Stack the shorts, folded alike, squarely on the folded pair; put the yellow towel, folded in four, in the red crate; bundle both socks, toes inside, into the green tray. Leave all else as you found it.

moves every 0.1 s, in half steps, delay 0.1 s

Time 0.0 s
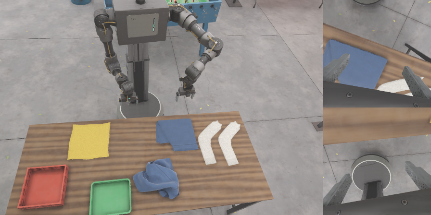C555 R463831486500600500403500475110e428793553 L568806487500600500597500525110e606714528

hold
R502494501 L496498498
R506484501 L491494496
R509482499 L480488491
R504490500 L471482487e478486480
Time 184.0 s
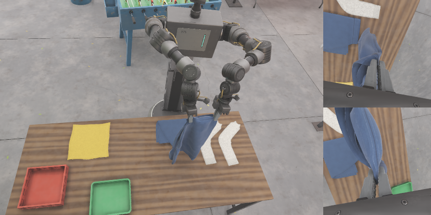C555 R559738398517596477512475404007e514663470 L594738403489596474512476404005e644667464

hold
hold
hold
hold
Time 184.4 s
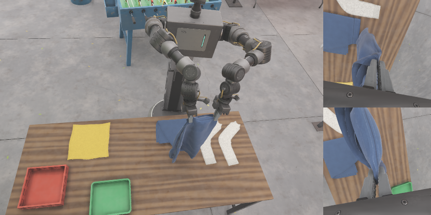C555 R559738398517596477512475404007e514663470 L594738402489596474512476404005e644667464

hold
hold
hold
hold
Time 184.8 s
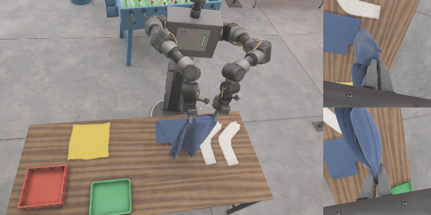C555 R559738398517596477512475404007e514663470 L594738403489596474512476404005e644667464

hold
hold
hold
hold
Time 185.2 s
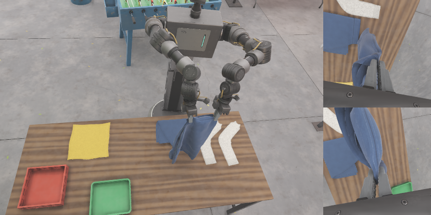C555 R559738398517596477512475404007e514663470 L594738403489596474512476404005e644667464

hold
hold
hold
hold
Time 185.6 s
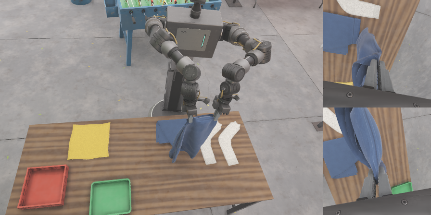C555 R559738398517596477512475404007e514663470 L594738403489596474512476404005e644667464

hold
hold
hold
hold
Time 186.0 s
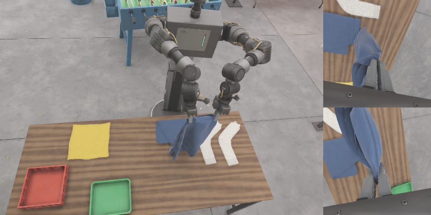C555 R559738398517596477512475404007e514663470 L594738403489596474512476404005e644667464

hold
hold
hold
hold
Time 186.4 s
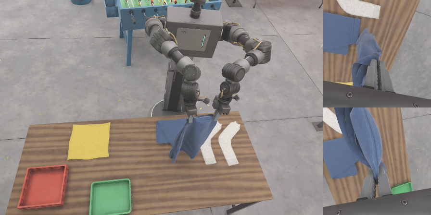C555 R559738398517596477512475404007e514663470 L594738403489596474512476404005e644667464

hold
hold
hold
hold
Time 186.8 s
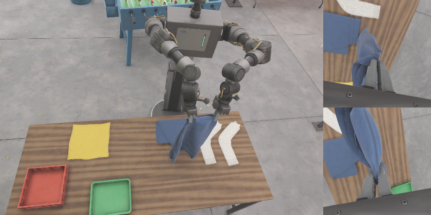C555 R559738398517596477512475404007e514663470 L594738403489596474512476404005e644667464

hold
hold
hold
hold
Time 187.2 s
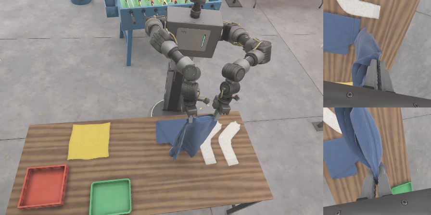C555 R559738398517596477512475404007e514663470 L594738403489596474512476404005e644667464

hold
hold
hold
hold
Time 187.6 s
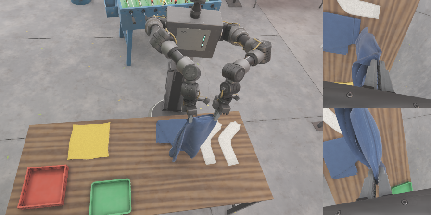C555 R559738398517596477512475404007e514663470 L594738403489596474512476404005e644667464

hold
hold
hold
hold
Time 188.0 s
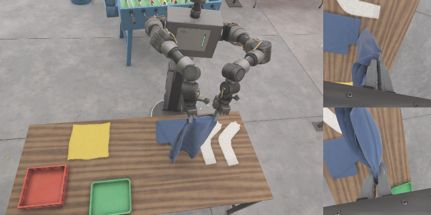C555 R559738398517596477512475404007e514663470 L594738403489596474512476404005e644667464

hold
hold
hold
hold
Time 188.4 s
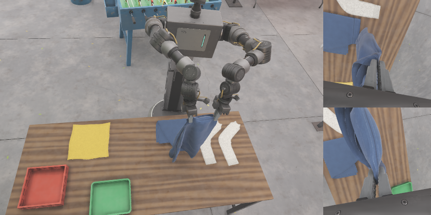C555 R559738398517596477512475404007e514663470 L594738403489596474512476404005e644667464

hold
hold
hold
hold
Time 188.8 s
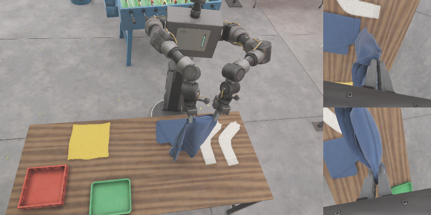C555 R559738398517596477512475404007e514663470 L594738403489596474512476404005e644667464

hold
hold
hold
hold
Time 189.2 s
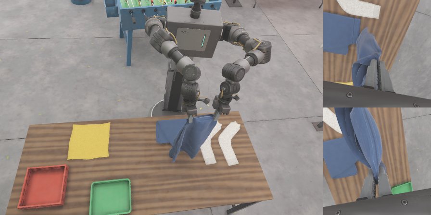C555 R559738398517596477512475404007e514663470 L594738403489596474512476404005e644667464

hold
hold
hold
hold
hold
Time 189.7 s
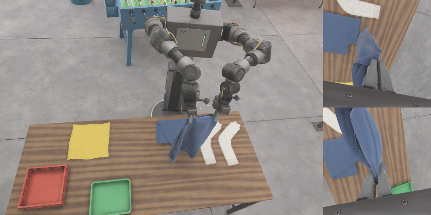C555 R559738398517596477512475404007e514663470 L594738403489596474512476404005e644667464

hold
hold
hold
hold
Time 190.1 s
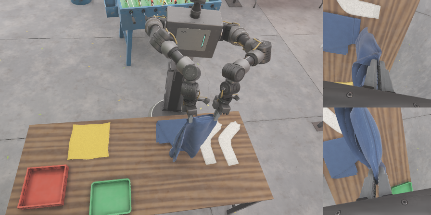C555 R559738398517596477512475404007e514663470 L594738403489596474512476404005e644667464

hold
R500504504 L500504504
R501510509 L499510508
R499520517 L497520516
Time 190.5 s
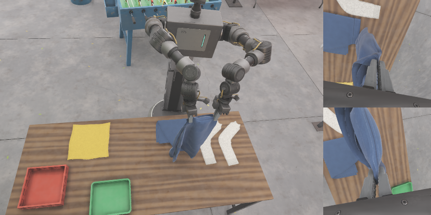C555 R559739399517596477512475404007e514663470 L594739403489596474512476404005e644667464

R498528521 L497528523
R499534523 L498534525
R498534525502500501500 L500534526
R497530532 L497532532
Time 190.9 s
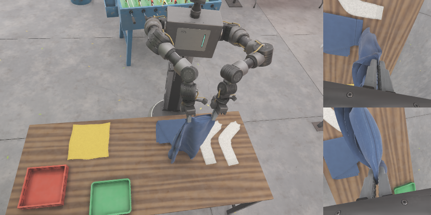C555 R559745403517596477512475404007e510664469 L593745407489596474512476404005e647670464

R496526535 L496528535
R494524539 L495524537
R494524539 L494524539
R494524539500498500500 L494524539
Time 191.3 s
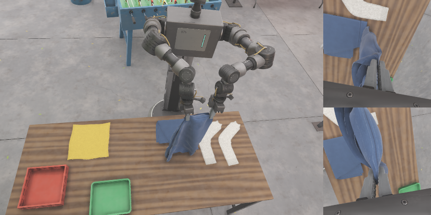C555 R558751410517596478512476404007e504665468 L592751414489596474512475404005e651674463

R495524537 L497524538
R498524536 L498524536
R497524538e482500501 L497524538
R494524539e484498502 L494524539502500501500
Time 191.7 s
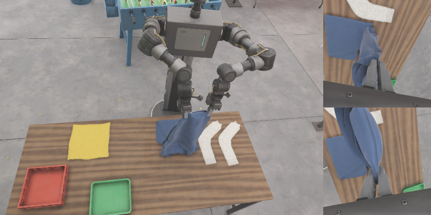C555 R557757418517596478512476404007e499667468 L592757422489596474512475404005e654677463

R494522541 L494522541
R494520541502500501500 L494520539e503506499
R495518542 L496520540503500499500e498502499
R495520542502500501500 L495520542
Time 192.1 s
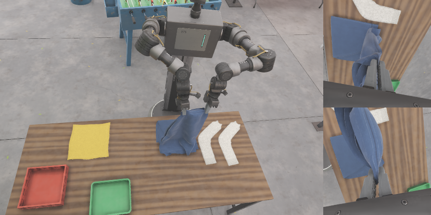C555 R556762426517596479512476404007e496667468 L590761430489596475513476404005e655679462

R496520540503500499500 L495520542502500501500
R494520539503500499500 L495520542504500502500
R494520541 L496520540
R494520541502500501500 L494520539
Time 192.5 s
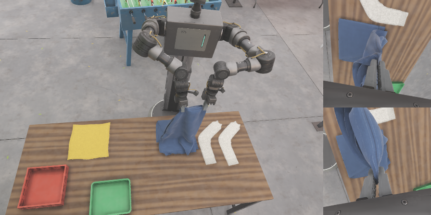C555 R555766434517596480512478403007e493668468 L589766439489597477513478403005e655681462

R495518542504498502500 L495520542503500499500
R495518542 L495520542504500500500
R495518542504500502500 L495518542
R495518542504500500500e498502499 L495518542504500502500
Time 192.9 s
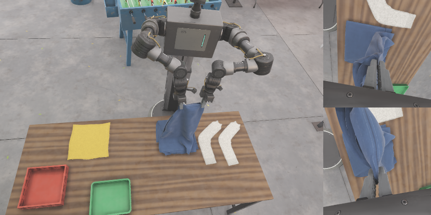C555 R553770443516597482513479403007e491670467 L588770447489597479513480403005e653684461

R495516542504500500500 L495518542504500500500
R495516543 L495518543504500500500
R493516543504500502500 L495516543504500500500e486506496
R493516543 L493516543504500502500e486492498
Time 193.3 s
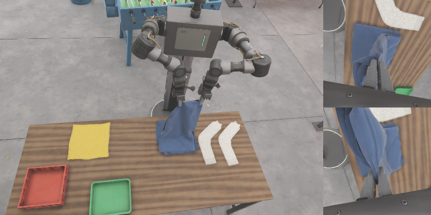C555 R553774452516597484512482402007e490671467 L587774456489598481513482402005e651686460

R495516543504500500500 L493516543504500502500e478484500
R495516543506500501500 L495516542504500500500e479494498
R494514539 L497516538e482504497
R496512529 L496512529502500501500
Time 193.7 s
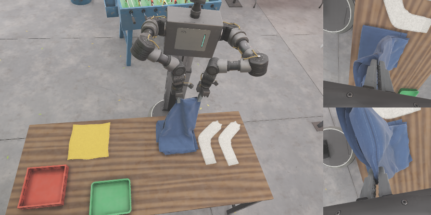C555 R551778460516598487512485402007e490674466 L586778465488598484513485402005e647685460

R498508519502498501500 L498506519502500501500
L501502509
hold
hold
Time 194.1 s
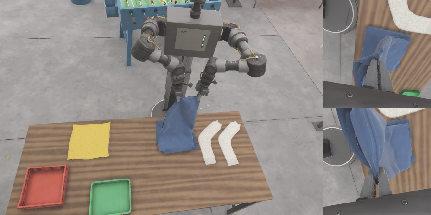C555 R551779464515598488513486402007e491675466 L586779468488598484513486402005e645686459

hold
hold
hold
hold
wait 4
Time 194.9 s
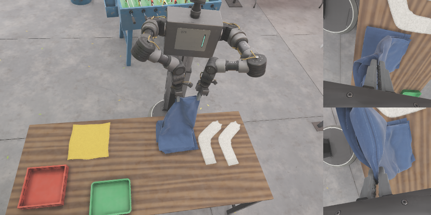C555 R551779464515598488513486402007e491675466 L586779468488598484513486402005e645686459

R501498503 L499500502
R499498506 L499500506
R500498511 L500500511502500501500
R500498520503500499500 L501498518
R500500526504500500500 L500498526503500499500
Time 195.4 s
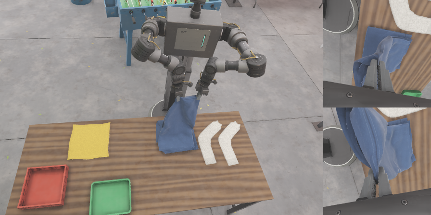C555 R551779465516598488513486402007e491675466 L586779470488598485513487402005e645686459

R500500530 L500498530503500499500
R499498532504500502500 L499500532504500502500
R501498533504500502500 L499500532504500502500
R502498531504500500500 L502500531504500500500
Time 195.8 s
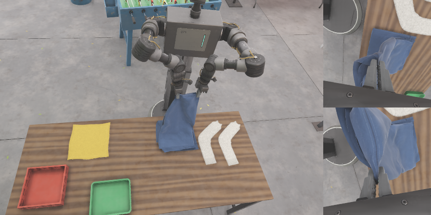C555 R551779471515598491513489401007e492675466 L586779476487598487513489401005e643686459

R501500533504500500500 L502498531504500500500
R499500532e515496500 L500498530
R500498530504498502500e515492500 L500500530504500502500
R501498529e511494500 L501500529
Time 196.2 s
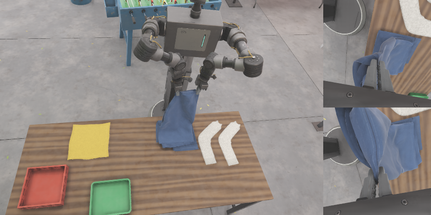C555 R551779478515599493513491401007e494674466 L586779482487599489513491401004e641686459

R501498522504500500500 L501500522503500499500
R500498515 L500500515503500499500
hold
R499500502
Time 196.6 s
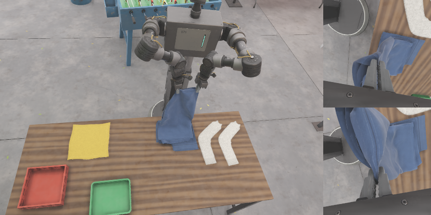C555 R551779482515599495513493401007e495674466 L586779486487599491513493401004e638686459

hold
hold
hold
hold
hold
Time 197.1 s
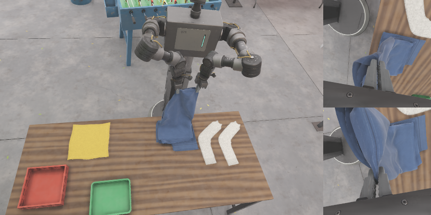C555 R551779482515599495513493401007e495674466 L586779486487599492513493401004e638686459

hold
R499504502 L500502500
R500516500e503514499 L502516501e497512501
R500532500e504530500 L502534501e498530499
R500546500e503546497 L499546502e498546499
